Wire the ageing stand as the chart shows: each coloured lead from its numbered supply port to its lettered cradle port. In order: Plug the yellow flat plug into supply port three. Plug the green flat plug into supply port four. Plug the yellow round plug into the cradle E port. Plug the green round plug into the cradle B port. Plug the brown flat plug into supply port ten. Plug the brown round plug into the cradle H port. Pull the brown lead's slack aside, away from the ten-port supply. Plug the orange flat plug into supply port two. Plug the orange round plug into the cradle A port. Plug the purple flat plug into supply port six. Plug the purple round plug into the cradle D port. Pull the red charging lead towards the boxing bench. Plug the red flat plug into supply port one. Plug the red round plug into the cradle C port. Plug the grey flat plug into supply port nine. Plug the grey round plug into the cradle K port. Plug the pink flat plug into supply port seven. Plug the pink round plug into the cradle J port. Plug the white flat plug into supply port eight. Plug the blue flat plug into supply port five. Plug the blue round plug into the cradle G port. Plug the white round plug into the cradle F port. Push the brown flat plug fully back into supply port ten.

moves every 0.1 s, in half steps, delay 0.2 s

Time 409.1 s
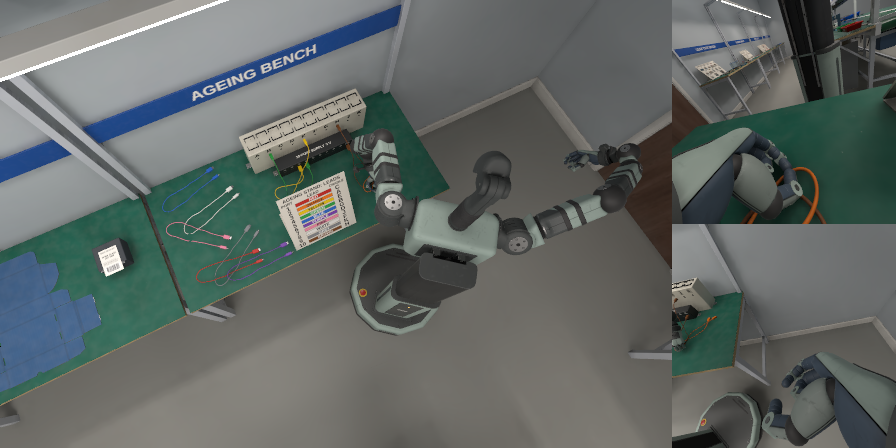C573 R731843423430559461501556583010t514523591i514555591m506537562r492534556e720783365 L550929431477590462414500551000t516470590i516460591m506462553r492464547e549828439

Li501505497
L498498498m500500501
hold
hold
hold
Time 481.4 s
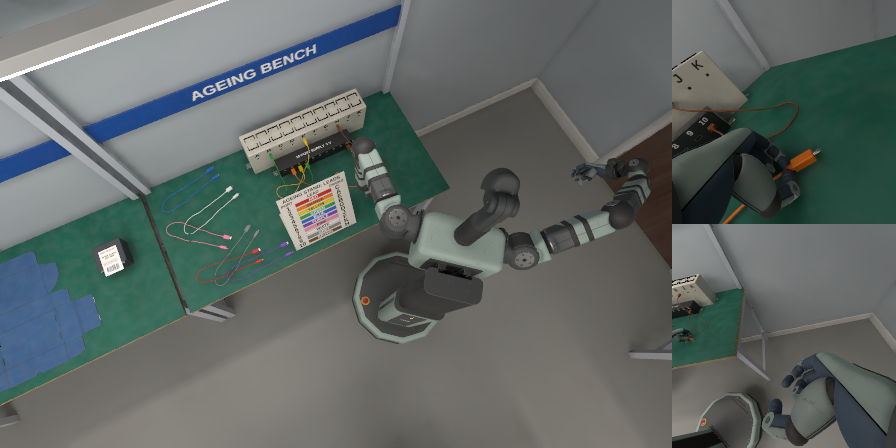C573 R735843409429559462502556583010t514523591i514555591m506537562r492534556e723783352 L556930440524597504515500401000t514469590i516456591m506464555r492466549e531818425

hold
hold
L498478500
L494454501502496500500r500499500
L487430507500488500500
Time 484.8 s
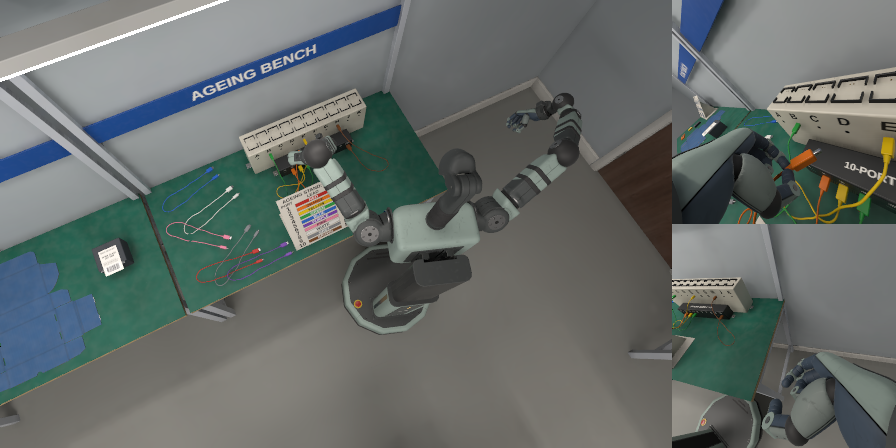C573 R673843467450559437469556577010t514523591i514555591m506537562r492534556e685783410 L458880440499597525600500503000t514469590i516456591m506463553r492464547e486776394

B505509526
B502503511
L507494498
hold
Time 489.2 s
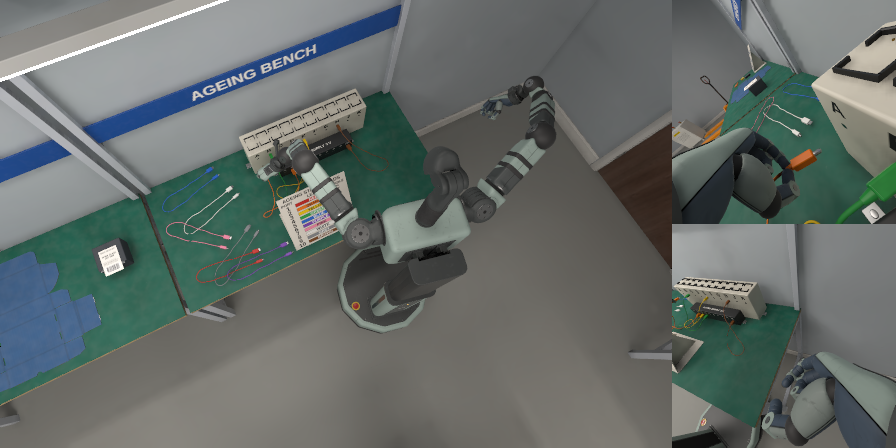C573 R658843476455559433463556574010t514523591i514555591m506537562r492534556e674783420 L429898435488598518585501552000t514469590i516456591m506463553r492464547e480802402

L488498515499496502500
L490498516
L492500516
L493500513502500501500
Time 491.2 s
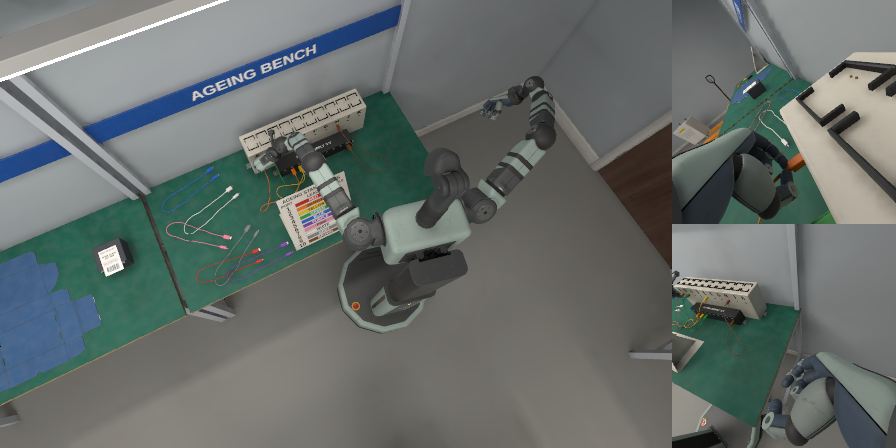C573 R658843475455559433463556574010t514523591i514555591m506537562r492534556e674783420 L423898446486597517583503556000t512468590i516455591m506463553r492464547e486814408

hold
L502498492
hold
L501498496
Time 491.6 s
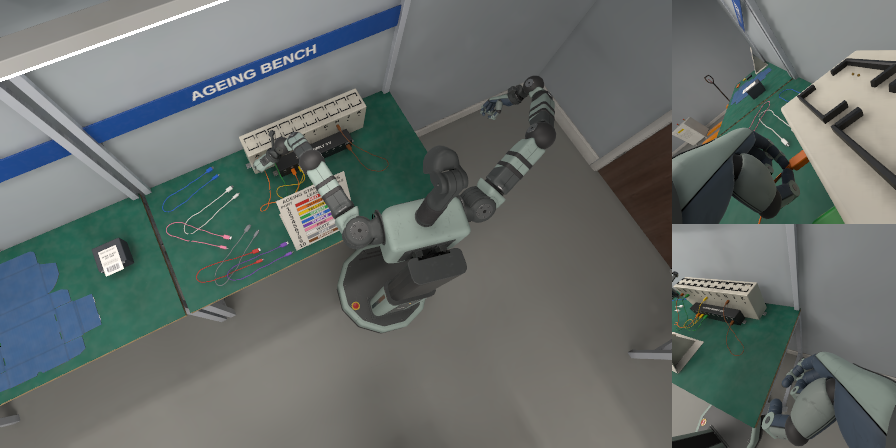C573 R658843476455559433463556574010t514523591i514555591m506537562r492534556e674783419 L424898445486597517583502555000t514468590i516456591m506463553r492464547e485812407

hold
hold
hold
hold
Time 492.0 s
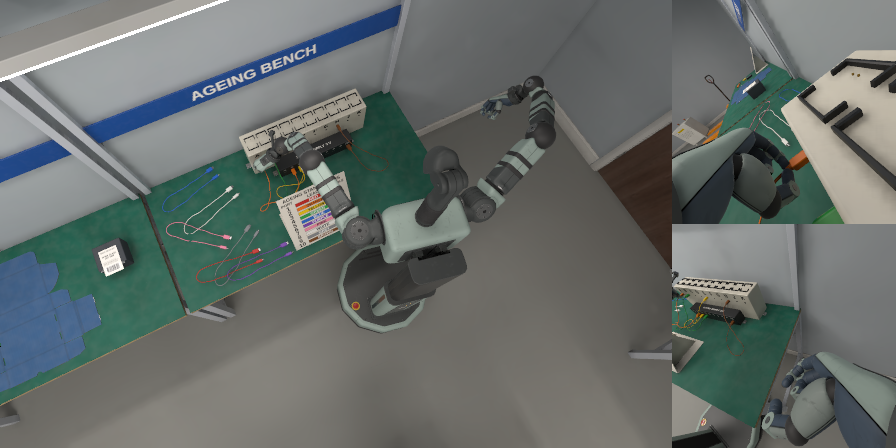C573 R658843476455559433463556574010t514523591i514555591m506537562r492534556e674783419 L424898445486598517583502555000t514468590i516456591m506463553r492464547e485812407

Lt502494497i501506496m500500501r500500501
Lt501501500i500498499m500500505r500501504
Lt501507500i499490500m500501508r500500506
Lt500508501i498489501m500501505r500501505
Lt500507501i499491501m500500502r500501504
Lm500500503r500501503
Lt500501500i500499500
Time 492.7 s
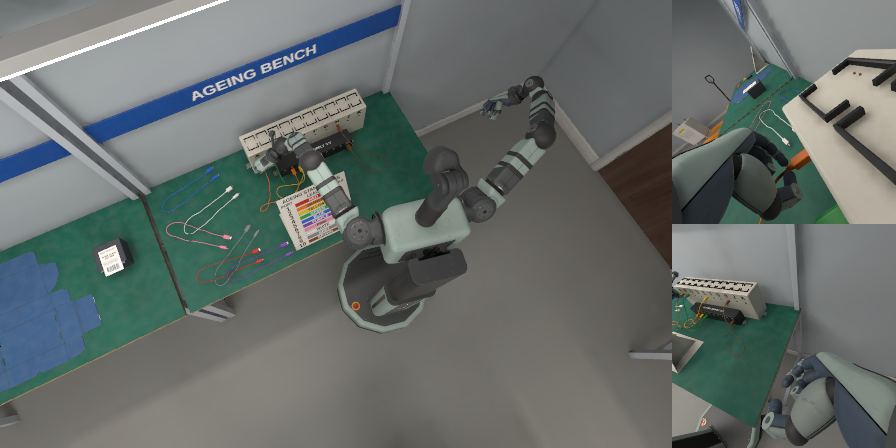C573 R658843476455559433463556574010t514523591i514555591m506537562r492534556e674783419 L424898445486598517583502555005t514473590i515448591m506464559r492465553e485812407

L499498496
L505480483
L509458467502502501500
L509430457507514504500
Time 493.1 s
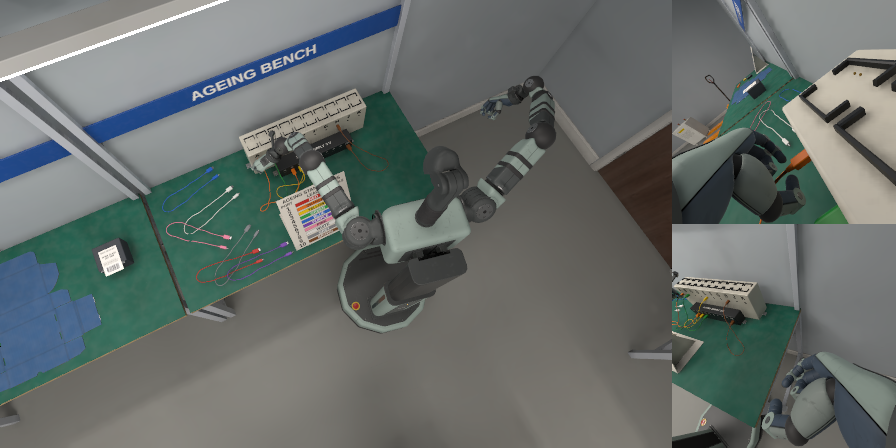C573 R658843476455559433463556574010t514523591i514555591m506537562r492534556e674783420 L424897444486598517583502555010t514477591i515444592m506464562r492466555e485809406

L510410453515526506500e451384425
L505410458521534507500
L498420467523538506500
L497440479520534503500
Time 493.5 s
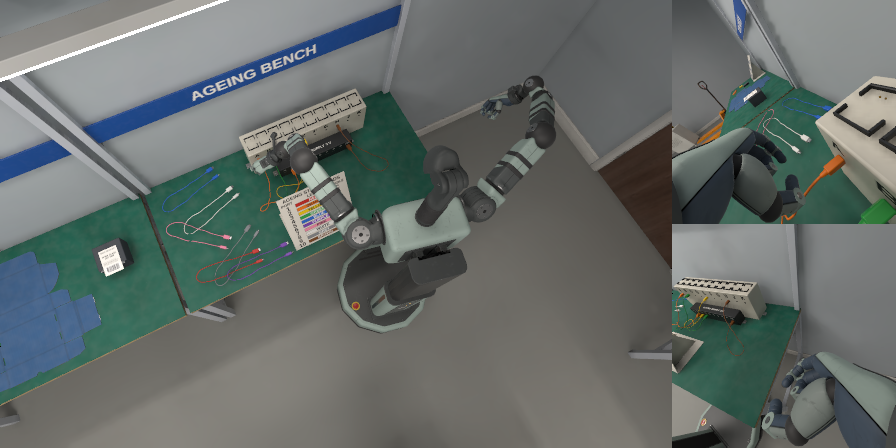C573 R658843476455559433463556574010t514523591i514555591m506537562r492534556e674783420 L426881436486595527590501543010t514477591i515444592m506464562r492466556e475785391

L495460488514526502500
L495480495508514502500
L499492498
hold
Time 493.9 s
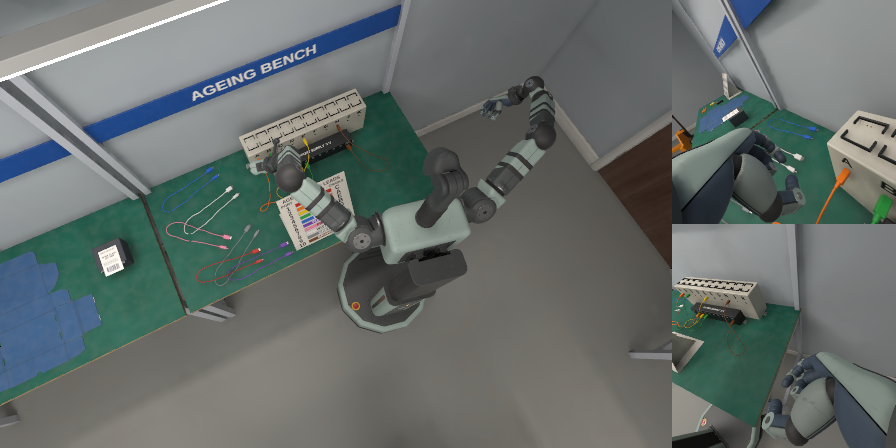C573 R658843475455560433463555574010t514523591i514555591m506537562r492534556e674783420 L426870433490591541597500523010t514477591i515444592m506464562r492466556e470777377

hold
hold
B500497508
B499490524
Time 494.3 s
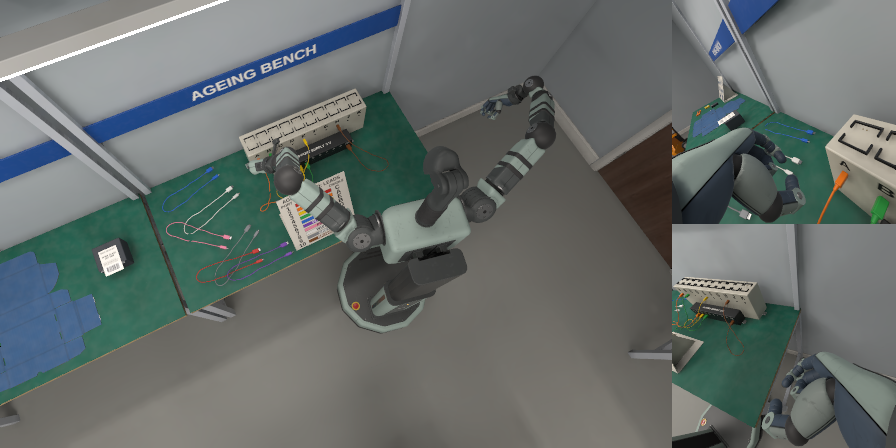C573 R658843476455559433463556574010t514523591i514555591m506537562r492534556e674783420 L426869433491590542598500521010t514477591i515444592m506464562r492466556e469776375

L501500498 B499482541
B499477552
B499477553
B499480545
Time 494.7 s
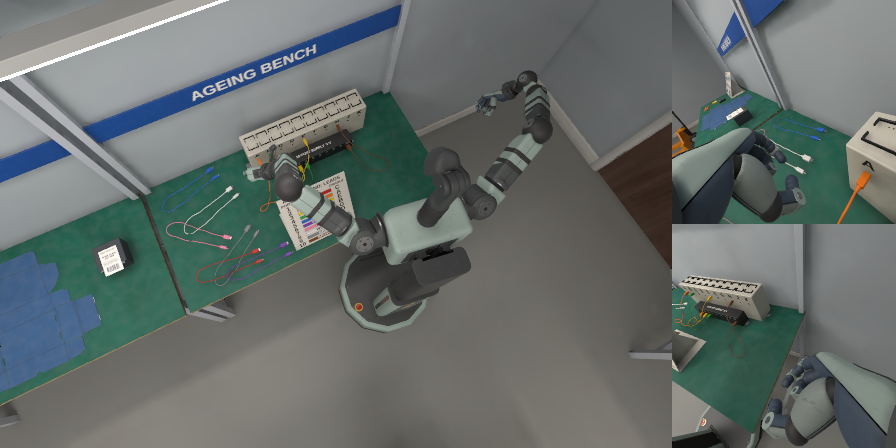C573 R650843483462560430456556571010t514523591i514555591m506537562r492534556e671783431 L423870419487590541595500530010t514477591i515444592m506464562r492466556e473776364

B499487531
hold
hold
hold
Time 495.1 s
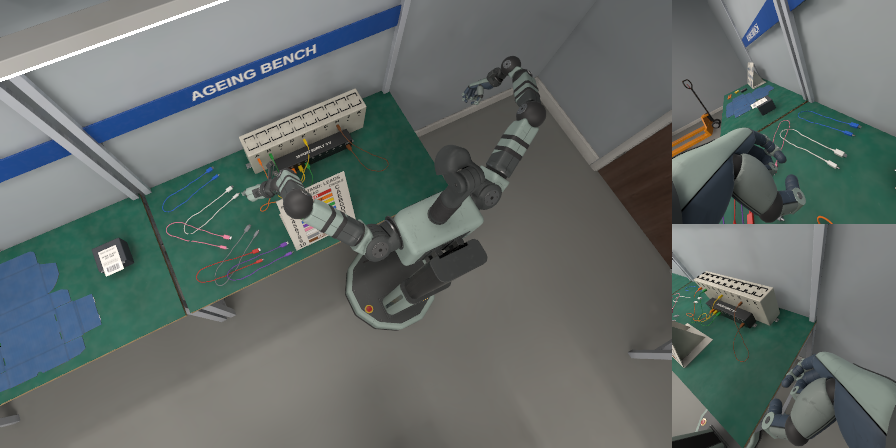C573 R642844492470559425448556565010t514523591i514555591m506537562r492534556e668783440 L423869403482590540591500541010t514477591i515444592m506464562r492466556e477776355

hold
hold
hold
hold
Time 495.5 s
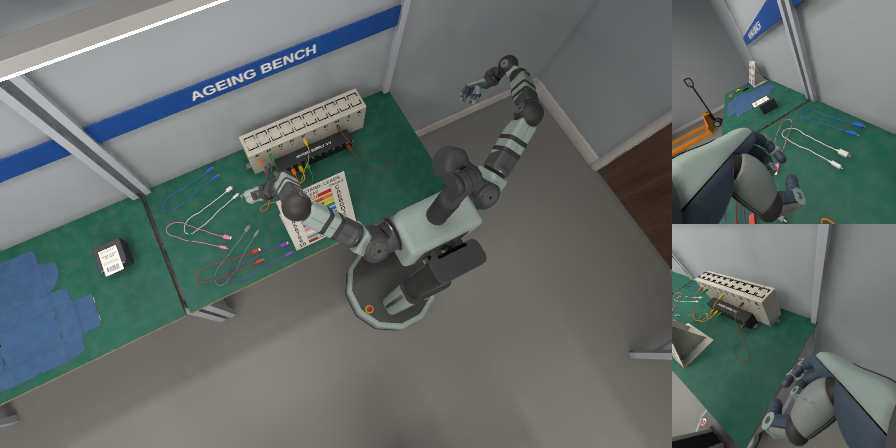C573 R640843492470560425448556565010t514523591i514555591m506537562r492534556e668783440 L422870402482590540591500541010t514477591i515444592m506464562r492466556e477776355

hold
hold
L475500488500502500500
L447500476500506500500
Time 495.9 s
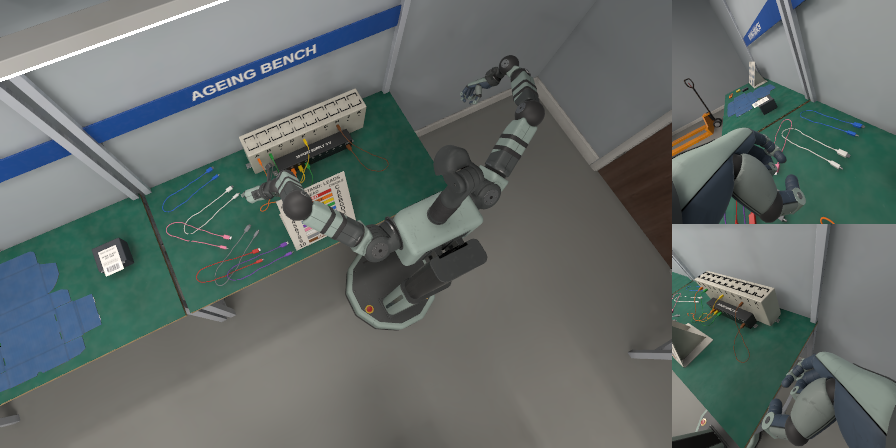C573 R641843492470559425448556565010t514523591i514555591m506537562r492534556e668783440 L423869402482590540591500541010t514477591i515444592m506464562r492466556e477776355

L428504460502516501500
L423510444502528501500
L444518432500542500500
L475524429500554500500
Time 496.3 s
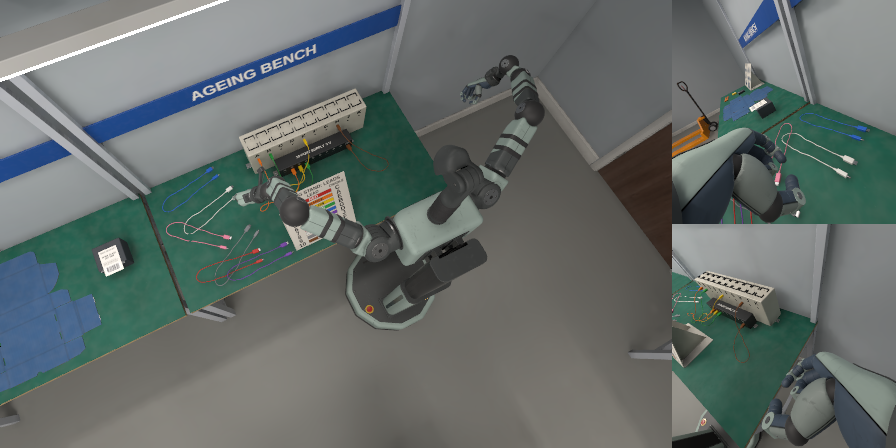C573 R641844492470559425448556565010t514523591i514555591m506537562r492534556e668783440 L413870398484590540593500536010t514477591i515444592m506464562r492466556e474778348

L505528436502560501500
L523530444502562501500e495520446
L538534450502562501500e496514485
L548538452502560501500e491522496
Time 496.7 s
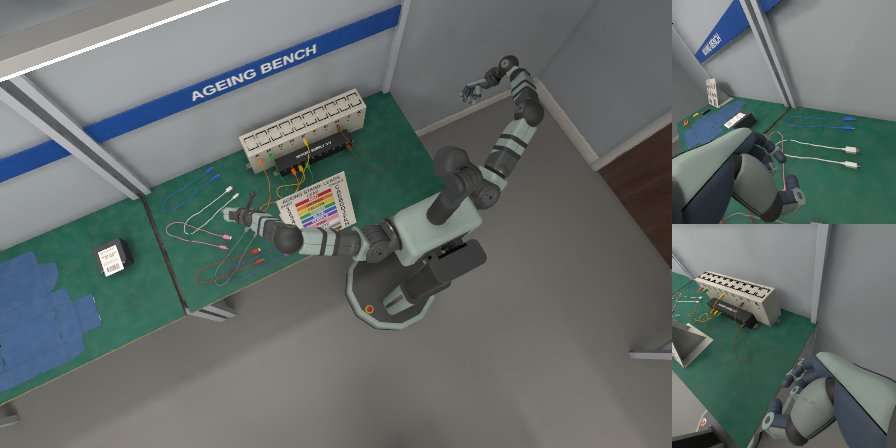C573 R640843491470560425448555565010t514523591i514555591m506537562r492534556e668783440 L407877382504590543600500492010t514477591i515444592m506464562r492466556e470784327

L555542456501560498500
L561548454503560499500
L566556452502560501500
L571564457502558501500
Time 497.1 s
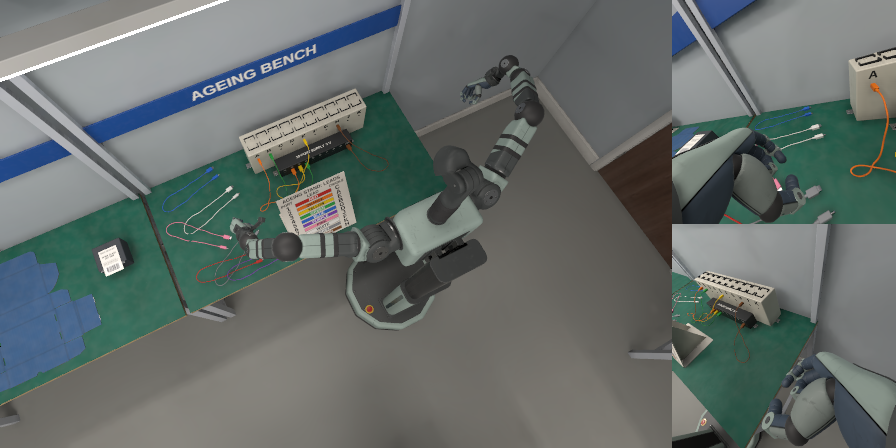C573 R640843492470559425448556565010t514523591i514555591m506537562r492534556e668783441 L417885373521590538588499453010t514477591i515444592m506464562r492466556e469788325

L571572461501552498500
L565578468501544498500
L552582477500530500500
L538580483500518500500e511570452
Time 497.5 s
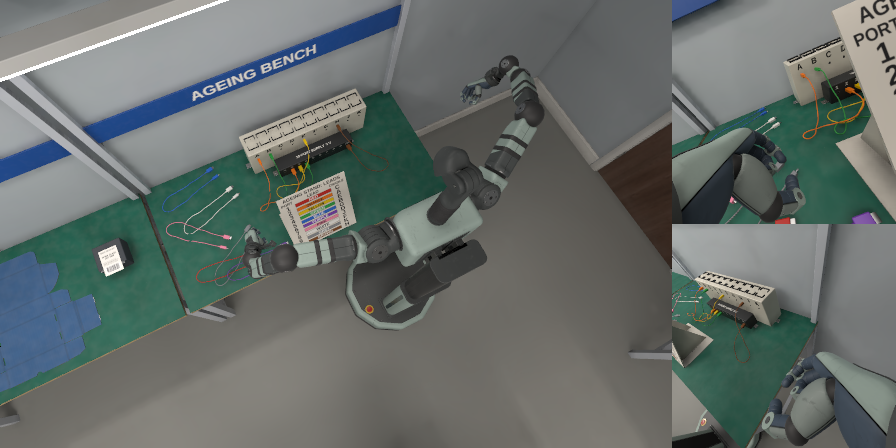C573 R640843491470560425448555565010t514523591i514555591m506537562r492534556e668783441 L433899363535590526560500420010t514477591i515444592m506464562r492466556e467801319

L521564488499510502500e520564447
L510544494501506503500
L504522497500504500500
hold
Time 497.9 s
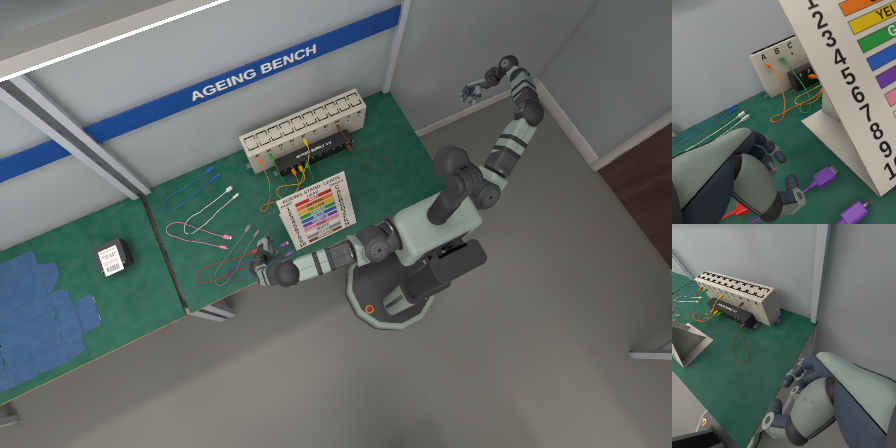C573 R640843492470560425448556565010t514523591i514555591m506537562r492534556e668783441 L442917359539590520546500411010t514477591i515444592m506464562r492466556e468817310

hold
hold
hold
hold
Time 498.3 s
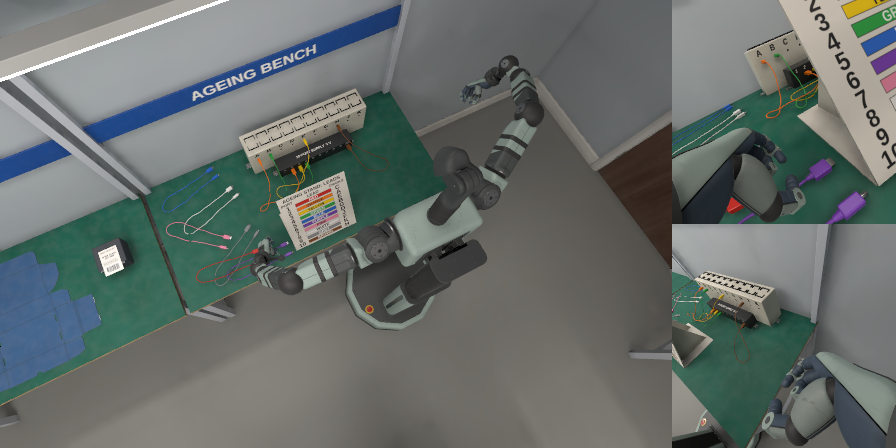C573 R640843492470560425448556565010t514523591i514555591m506537562r492534556e668783441 L442920359540590519544500410010t514477591i515444592m506464562r492466556e470821306

hold
hold
L503496499
hold
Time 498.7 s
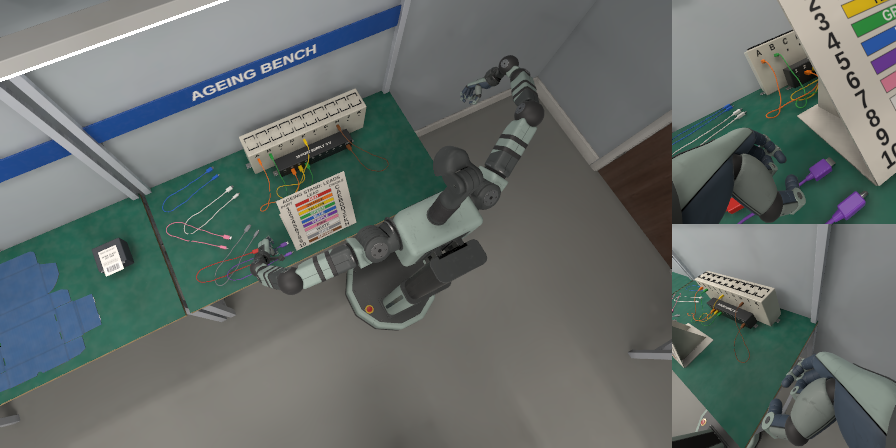C573 R640843492470560425448556565010t514523591i514555591m506537562r492534556e668783441 L442920359540590519544499410010t514477591i515444592m506464562r492466556e470821306

hold
hold
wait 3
L506512501502498501500t500499500i500501500
L511526505
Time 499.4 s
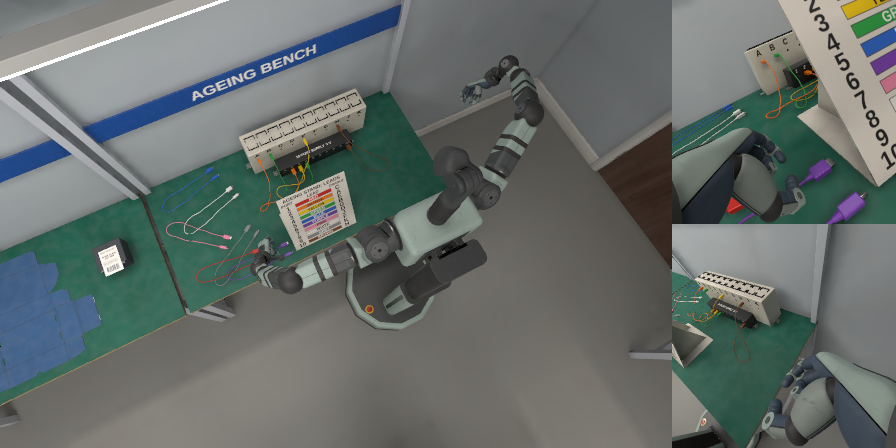C573 R640843492470560425448556565010t514523591i514555591m506537562r492534556e668783441 L442919359540590519544499410010t514477591i515444592m506464562r492466556e470821306

L514534507
L513538509
L509536504499498502500
L504526502
